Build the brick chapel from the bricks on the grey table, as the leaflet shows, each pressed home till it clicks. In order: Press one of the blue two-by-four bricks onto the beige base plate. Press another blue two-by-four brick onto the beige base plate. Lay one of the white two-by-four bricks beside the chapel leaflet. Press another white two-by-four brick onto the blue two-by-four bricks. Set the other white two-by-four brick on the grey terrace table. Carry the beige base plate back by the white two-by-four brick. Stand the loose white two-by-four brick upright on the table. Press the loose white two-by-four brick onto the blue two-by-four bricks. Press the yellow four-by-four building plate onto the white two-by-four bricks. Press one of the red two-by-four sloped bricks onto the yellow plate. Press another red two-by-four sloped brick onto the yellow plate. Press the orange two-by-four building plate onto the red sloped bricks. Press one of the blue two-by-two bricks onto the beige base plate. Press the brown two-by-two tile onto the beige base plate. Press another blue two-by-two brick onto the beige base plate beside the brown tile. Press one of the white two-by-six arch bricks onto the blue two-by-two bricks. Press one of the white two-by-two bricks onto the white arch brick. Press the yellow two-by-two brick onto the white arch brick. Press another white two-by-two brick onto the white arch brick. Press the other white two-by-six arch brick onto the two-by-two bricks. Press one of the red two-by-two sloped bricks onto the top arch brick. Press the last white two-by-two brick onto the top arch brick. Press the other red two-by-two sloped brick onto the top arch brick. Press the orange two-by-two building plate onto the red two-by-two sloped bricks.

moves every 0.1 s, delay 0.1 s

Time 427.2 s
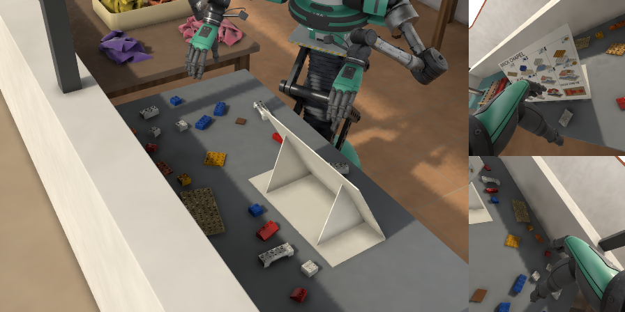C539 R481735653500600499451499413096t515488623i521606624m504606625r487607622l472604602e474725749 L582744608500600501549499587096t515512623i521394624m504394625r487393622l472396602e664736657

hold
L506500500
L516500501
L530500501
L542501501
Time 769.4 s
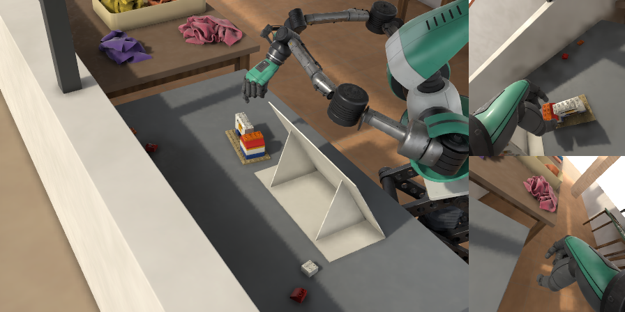C539 R547763724500600500468500595024t515520625i516574625m506543574r490540566l479539560e637724724 L521754637498600500585501553026t515482624i515425625m507457574r490460566l479461559e582719575

hold
hold
hold
L500490497
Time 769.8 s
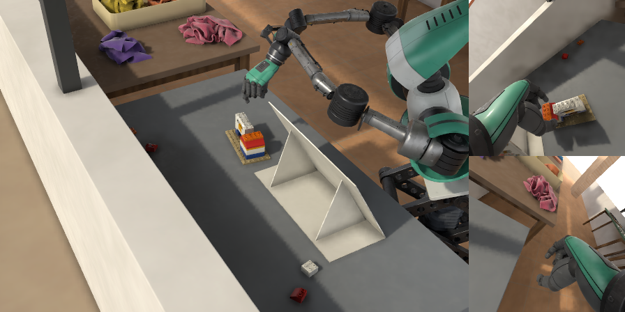C539 R546764724500600500468500595024t515520625i516574625m506543574r490540566l479539560e637724724 L521754638498600500585501553026t515482624i515425625m507457574r490460566l479461559e582720575

L498478494500501500500e504483497
L497464487499503500500
L498455480499505500500
L500449470499507499500e501470472
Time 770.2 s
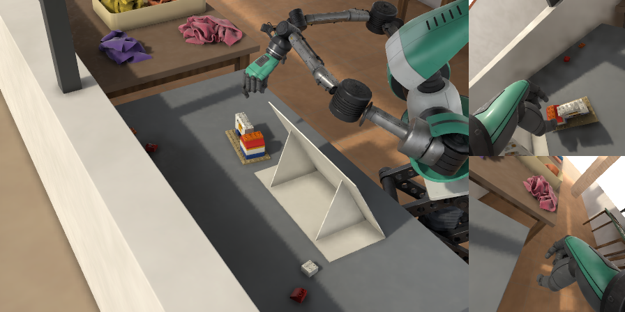C539 R546764724500600500468500595024t515520625i516574625m506543574r490540566l479539560e637724724 L520746635498600500586502551026t515482624i515425625m507457574r490460566l479461559e584714574

L501447463499509499500e502466463
L504448456499512499500e503465453
L507452452499514499500e504471447
L509458447499515500500e504479441
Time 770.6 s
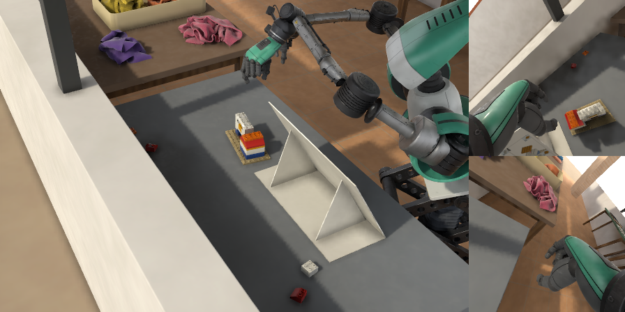C539 R547764724500600500468500595024t515520625i516574625m506543574r490540566l479539560e637724724 L520725621499600499592501540026t515482624i515425625m507457574r490460566l479461559e584701560

L511463444499516500500e505488439
L513468441499518500500e507495436
L514474439499520499500e510501437
L514480436499522499500e514507436
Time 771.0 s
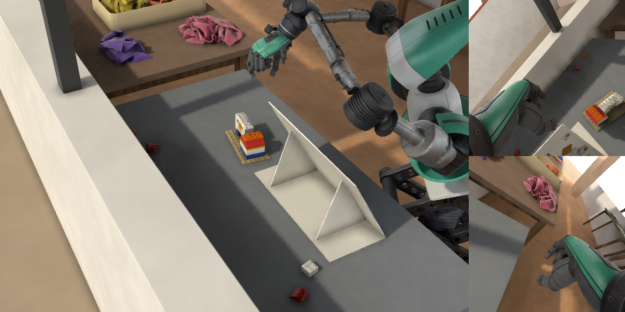C539 R547764724500600500468500595024t515520625i516574625m506543574r490540566l479539560e637724724 L524709599499600497598502518026t515482624i515425625m507457574r490460566l479461559e586695534

L514487434499523500500e516513438
L514493433499523500500e519519440
L514498433498524500500
L514504433498525500500
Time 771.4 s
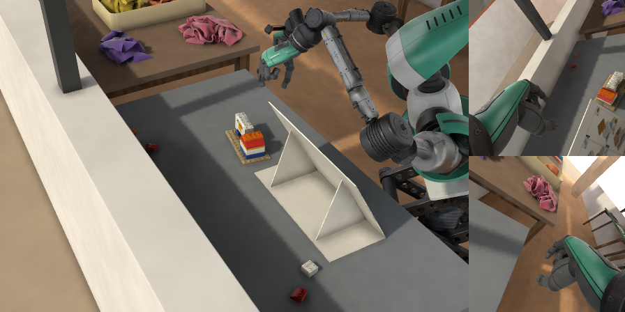C539 R546764724500600500468500595024t515520625i516574625m506543574r490540566l479539560e637724724 L530703572498600497599501486026t515482624i515425625m507457574r490460566l479461559e593700508

L513510433499526500500
L511516434499526500500
L510520435498527500500e529527466
L510525437498527500500
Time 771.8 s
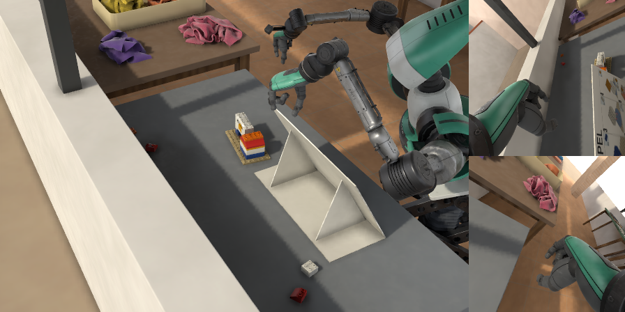C539 R547764724500600500468500595024t515520625i516574625m506543574r490540566l479539560e637724724 L535706545496600496588501452026t515482624i515425625m507457574r490460566l479461559e603713489

L509529439499527500500
L508534441499528500500
L507538443498528500500
L506542446498529501500
